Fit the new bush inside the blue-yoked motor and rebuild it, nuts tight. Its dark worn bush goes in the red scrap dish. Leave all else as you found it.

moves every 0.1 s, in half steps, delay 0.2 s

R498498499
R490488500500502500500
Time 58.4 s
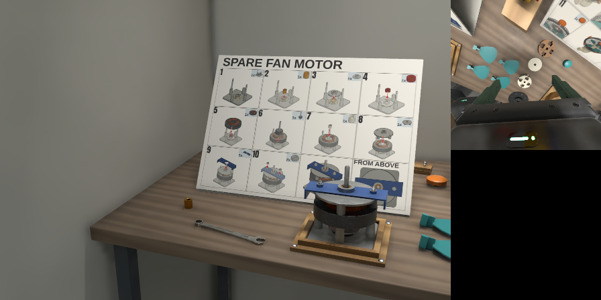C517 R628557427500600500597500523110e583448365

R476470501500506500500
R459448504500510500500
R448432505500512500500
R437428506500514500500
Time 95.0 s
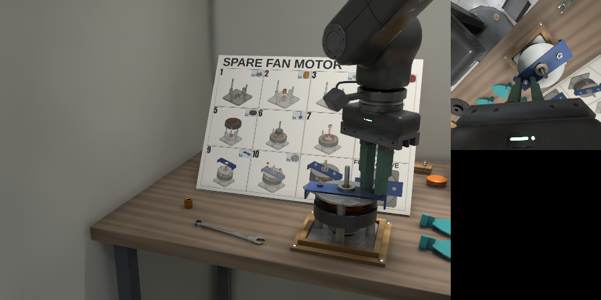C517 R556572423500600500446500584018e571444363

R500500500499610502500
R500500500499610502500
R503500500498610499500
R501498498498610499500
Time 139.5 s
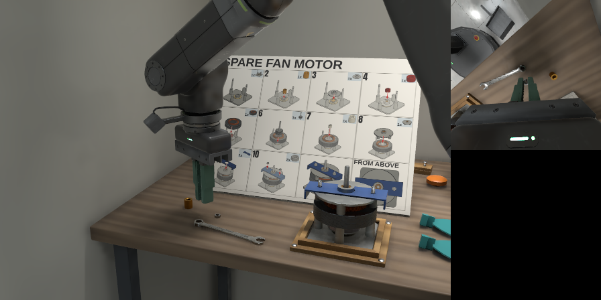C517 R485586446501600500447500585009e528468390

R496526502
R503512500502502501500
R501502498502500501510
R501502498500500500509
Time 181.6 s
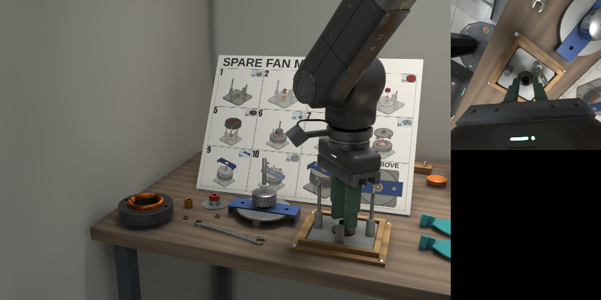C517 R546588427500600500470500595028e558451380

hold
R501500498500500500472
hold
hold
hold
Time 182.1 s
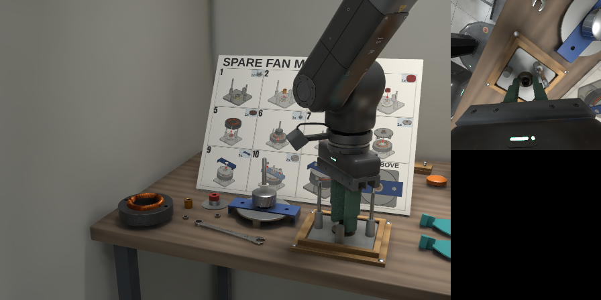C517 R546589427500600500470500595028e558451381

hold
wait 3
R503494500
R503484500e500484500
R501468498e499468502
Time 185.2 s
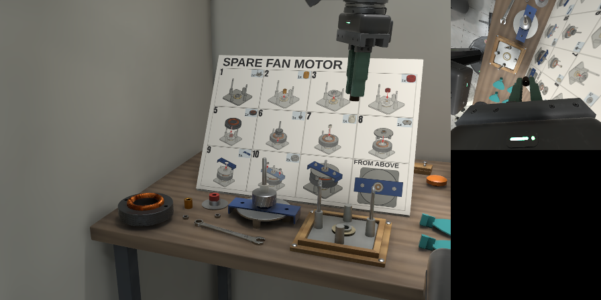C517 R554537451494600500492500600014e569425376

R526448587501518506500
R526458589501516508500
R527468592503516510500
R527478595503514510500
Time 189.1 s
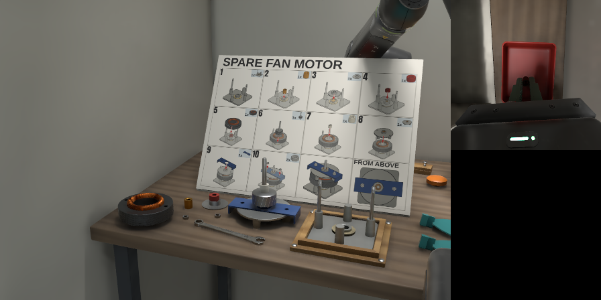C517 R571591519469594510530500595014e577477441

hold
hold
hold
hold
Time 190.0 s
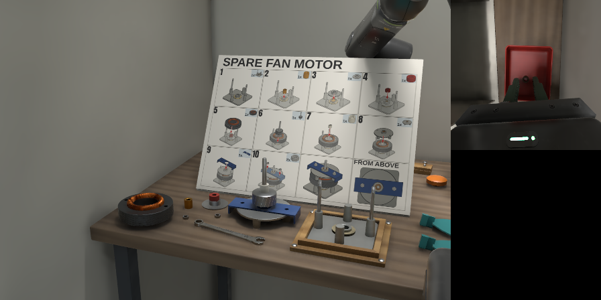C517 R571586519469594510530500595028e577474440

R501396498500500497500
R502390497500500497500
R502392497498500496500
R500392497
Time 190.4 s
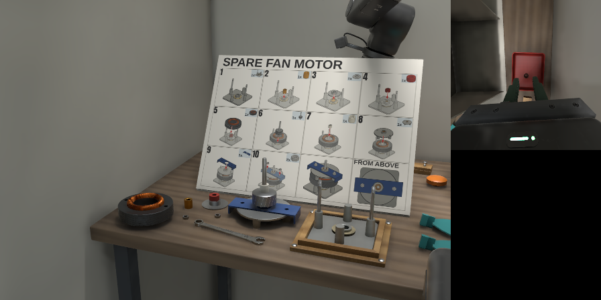C517 R571564519471595509530500595028e577464433

R498392496498500496500
R492392491
R480396484498500496500
R461410472498500493500
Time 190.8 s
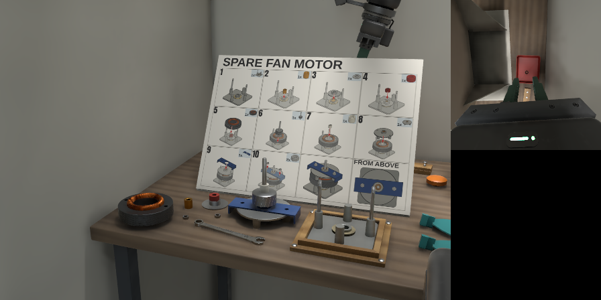C517 R571541519474596509530500595028e577456426

R441428462496500492500
R424452451496500492500
R415472446497498490500
R412488444497498490500
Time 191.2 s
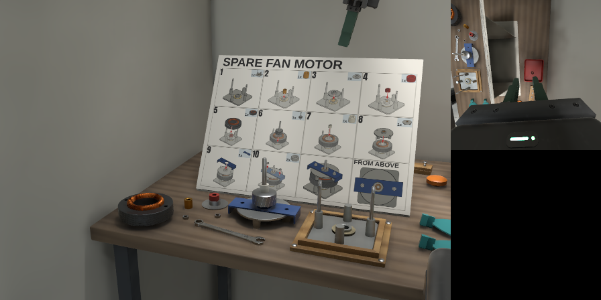C517 R561523513478597507530500595028e572448418

R410496442497500490500
R410500442496500492500
R410502442496500492500
R412510444497500490500
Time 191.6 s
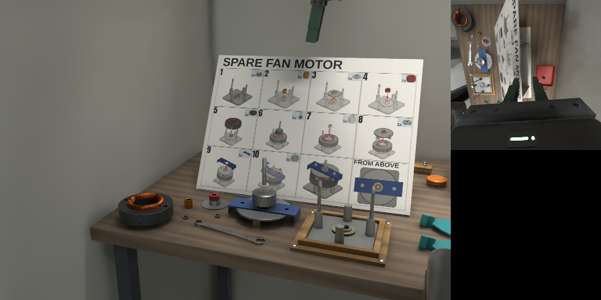C517 R543521502485599505530499595028e563442409

R413518442497500490500
R416528445496500492500
R418538446497500495500
R423548450498500496500
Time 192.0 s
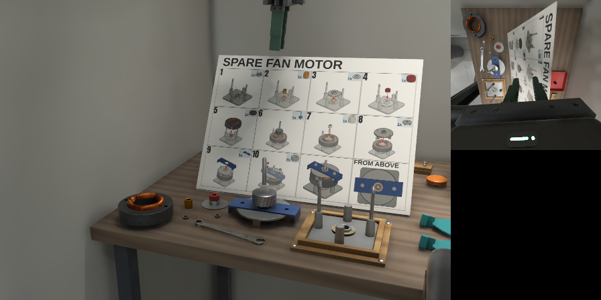C517 R522524488493600503530499595028e553440402

R427556450498500496500
R432566454
R435572457498500499500
R439576457
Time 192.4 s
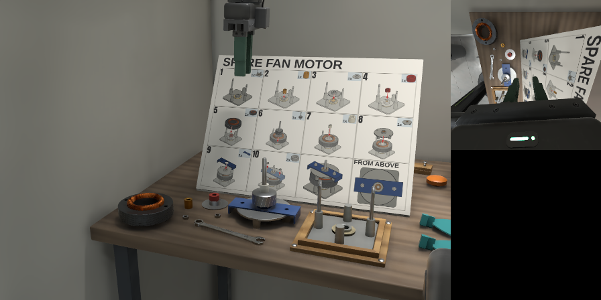C517 R505536478497600501530500595028e544441399

R441578459501500498500
R442578460500500497500
R444580461
R449584465
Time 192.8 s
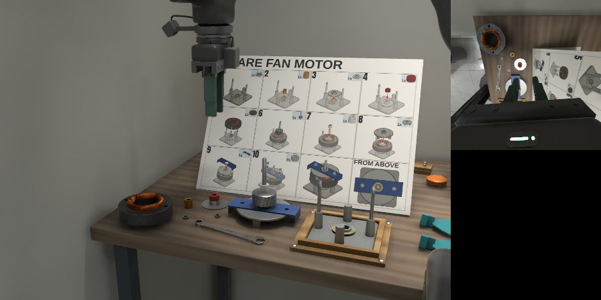C517 R493551470498600501530500595028e534446399

R458590469500500500500
R472594478
R484594488500500500500
R494578495
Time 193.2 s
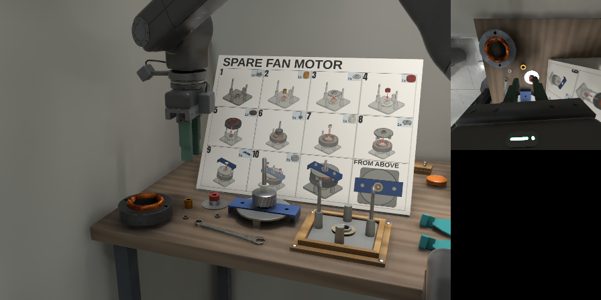C517 R481570462500600500530500595028e523455401

R500556497
R501526498
R501506498
R501498498
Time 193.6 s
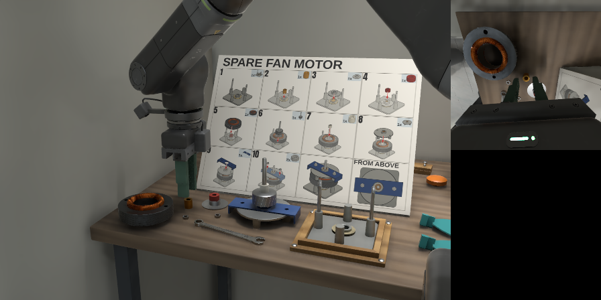C517 R479588461500600500530500595028e517464405

hold
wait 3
R502510501
R502520501
R503520500
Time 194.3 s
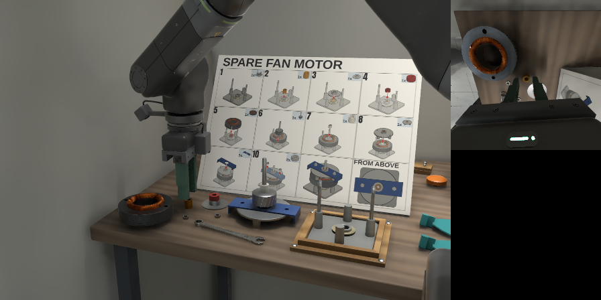C517 R479588461500600500530500595028e516465405

R501512498
R501506498
hold
hold
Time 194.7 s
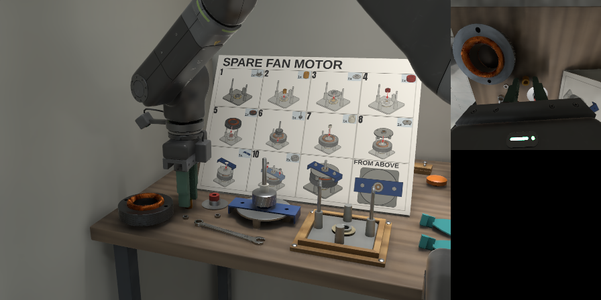C517 R479592461500600500530500595028e515467406

R501498498500500500472
hold
hold
hold
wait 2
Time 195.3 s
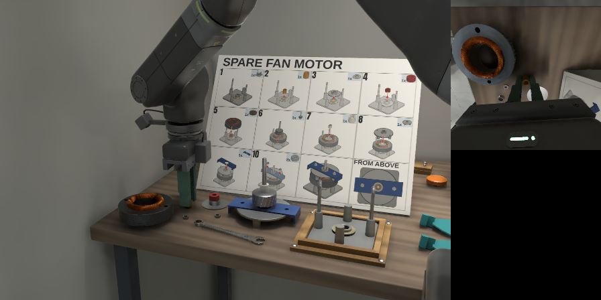C517 R479592461500600500530500595017e515467406

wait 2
R501472498500496500500
R501442498500494500500
R504414498500490500500
R505402497500488500500
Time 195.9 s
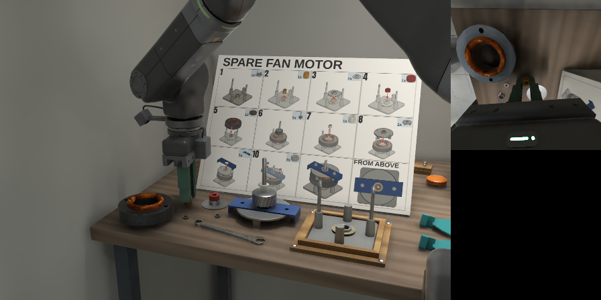C517 R479589461500600500528500596014e516466406

R519406489500486500500
R539422480500486500500
R566450465500486500500
R584476454500486500500
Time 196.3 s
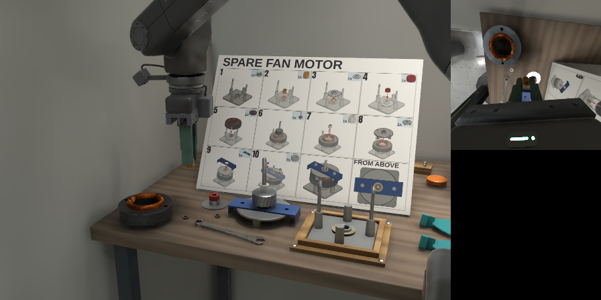C517 R482569459500600500519500598014e523455400

R595490450500486500500
R599496448498486499500
R598498447500486497500
R596498448501488498500
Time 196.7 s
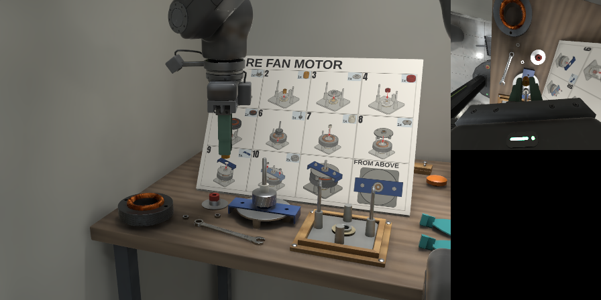C517 R498564451499600500510500600014e534443393

R596498448500488500500
R599498448498488499500
R599498448498486499500
R596502448500486500500
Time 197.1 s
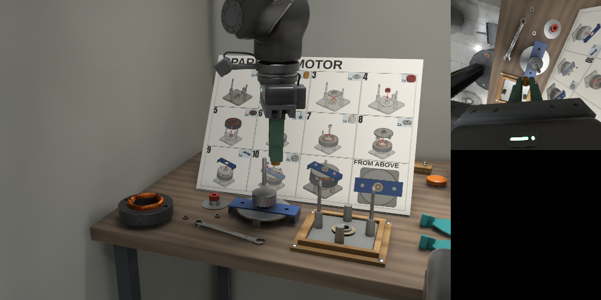C517 R519564440499600500500500600014e545434387

R586518455501486498500
R571538462501486498500
R544566476500486500500
R521586489500486500500
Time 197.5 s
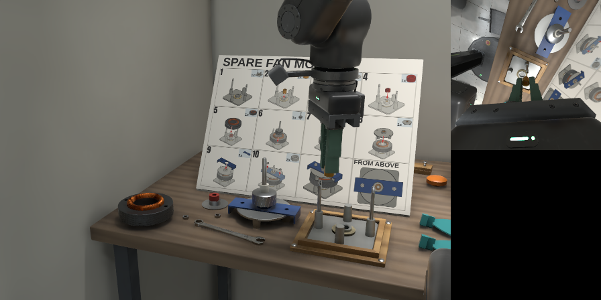C517 R539566430499600500489500599014e555429382

R508578496498490499500
R504556498500494500500
R501528498
R501508498
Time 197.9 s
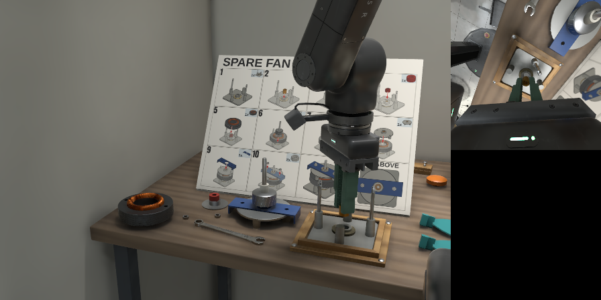C517 R546582427500600499480501598014e549437394

hold
hold
hold
hold
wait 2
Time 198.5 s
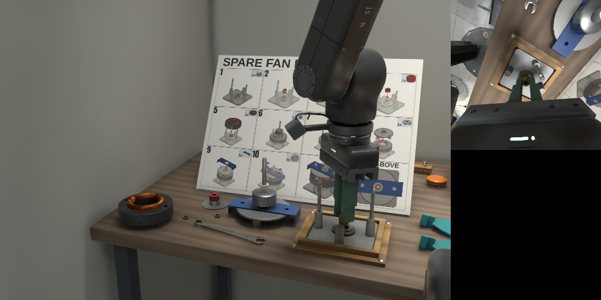C517 R546586427500600500479500598014e547439397

R501500498
R503502500
R503506500
R501510498
R501510498
R501510498
R501510498
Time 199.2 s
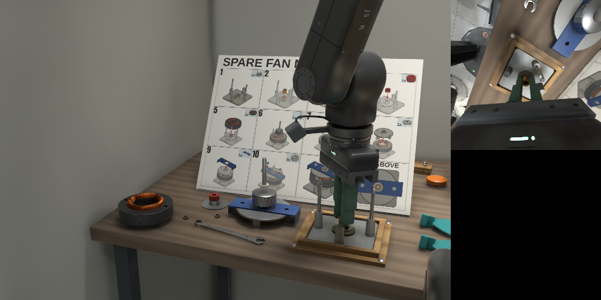C517 R546587427500600500479500598014e546440398

R501510498
hold
R501502498500498500514
hold
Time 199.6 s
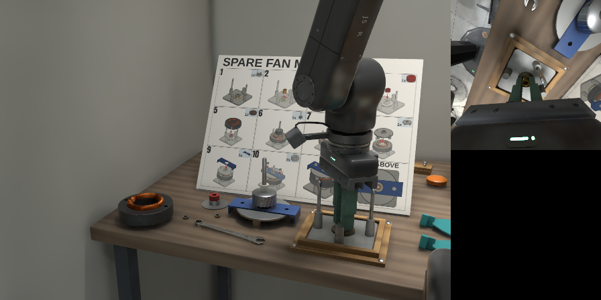C517 R546589427500600500479500598014e544442400

R501502498500500500500
hold
hold
hold
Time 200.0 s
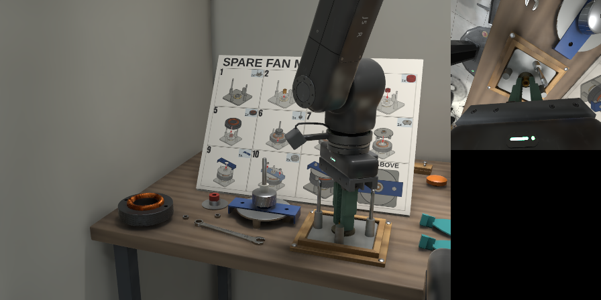C517 R546589427500600500478500598014e544442400

hold
hold
R503476500
R501452498
R501430498
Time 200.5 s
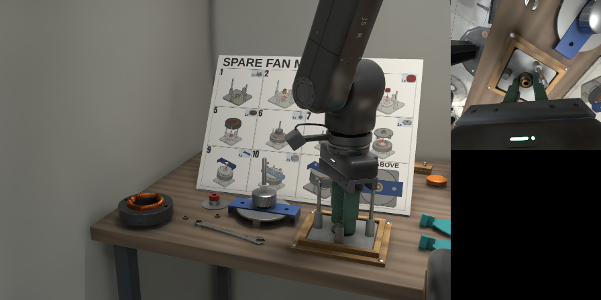C517 R546590427500600500478500598028e544442401

R498416499500500500503
R488416509
R471426521
R447452535
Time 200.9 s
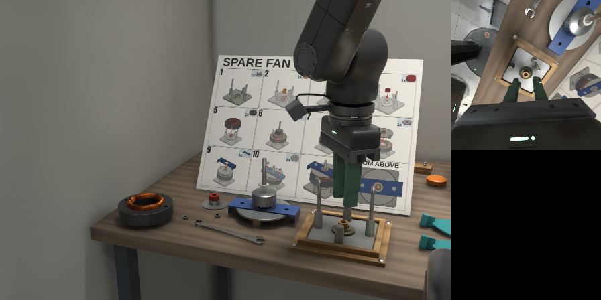C517 R545576427500600500478500598028e552433389

R429476548
R421492555
R418496555
R418498555
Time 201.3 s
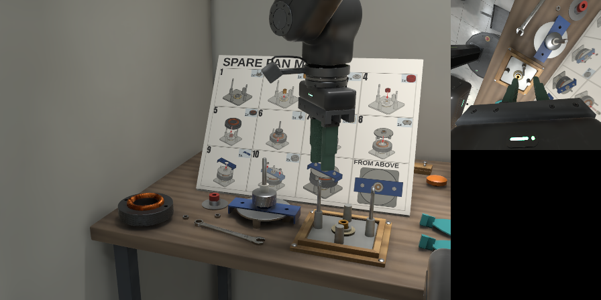C517 R535564434500600500478500598031e553430383

R420500557
R420500557
R418498555
R418502555
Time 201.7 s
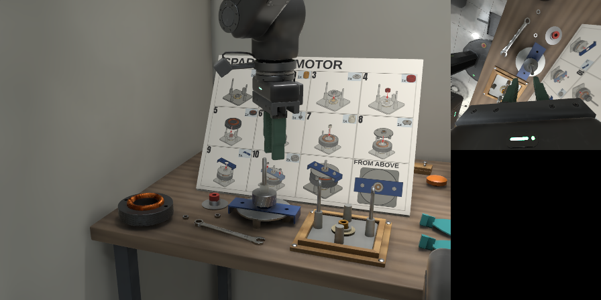C517 R519564445500600500478500598031e543437390

R422508554
R437530545
R455554531
R478574516
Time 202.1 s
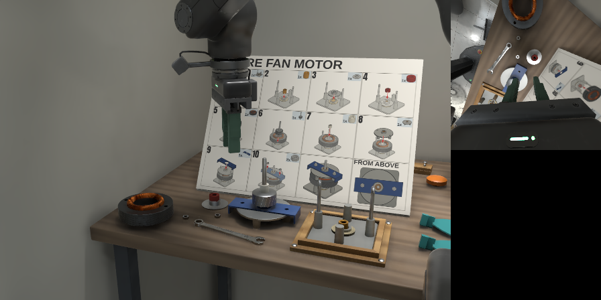C517 R500565457500600500478500598031e533446398

R493584505
R500572500
R501550498
R502524497
